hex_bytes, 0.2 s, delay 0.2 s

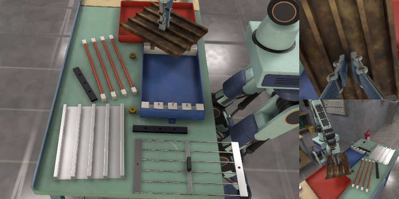R 90 827 1121, 0 100 -1, 63 1 78, 11. Base. Camera 941, 3 75 66, 100 -4 0

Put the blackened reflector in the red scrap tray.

9489F48207FE7FC536FFF800800800
